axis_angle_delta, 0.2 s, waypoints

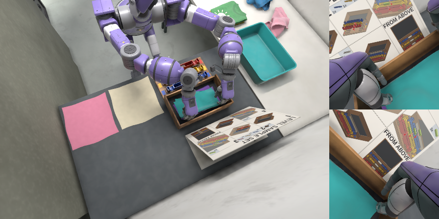R 713 60 78, 3 -25 -97, 99 10 0, 9, tips 15 30 124, 15 64 126, 7 44 74, -10 40 66. L 682 258 68, 0 -14 -99, -100 3 0, 11, tips 15 -28 124, 15 -66 126, 6 -43 74, -10 -40 66. Base. Camera 916 -158 933, -29 13 -95, 31 95 4

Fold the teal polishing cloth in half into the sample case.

right position: -0.1 0.1 2.0; rotation: -0.55 0.46 0.70 0.1; gripper: 0.9; thumb: 0.0 0.0 0.0; index: 0.0 0.0 0.0; middle: 0.0 0.0 0.0; ring: 0.0 -0.1 0.0
left position: 0.0 0.0 2.1; rotation: 0.73 -0.68 -0.07 0.1; gripper: 1.1; thumb: 0.0 0.1 0.0; index: 0.0 0.0 0.0; middle: 0.0 0.0 0.0; ring: 0.0 0.0 0.0
base: 0.0 0.0 0.0
